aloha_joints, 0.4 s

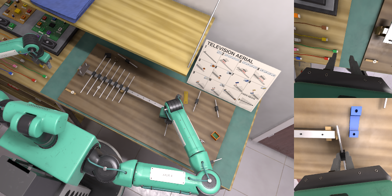R joints 101 75 -108 122 -91 82 35, 458 -376 59, -1 0 -100, 21 -98 0, 15. L joints 89 82 -83 130 -87 94 -132, 412 382 122, 1 0 -100, 1 -100 0, 40. Torso joints 564. Base. Camera 8 -413 1343, 37 15 -92, 45 -89 4
[1.551, 1.433, -1.457, 2.267, -1.521, 1.633, -2.299, 0.36, 1.766, 1.302, -1.892, 2.131, -1.592, 1.436, 0.613, 0.14, 0.564, 0.000, 0.000, 0.000]

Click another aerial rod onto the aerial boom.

[1.548, 1.433, -1.460, 2.266, -1.524, 1.629, -2.300, 0.36, 1.821, 1.151, -1.849, 2.103, -1.467, 1.510, 0.763, 0.00, 0.566, 0.000, 0.000, 0.000]
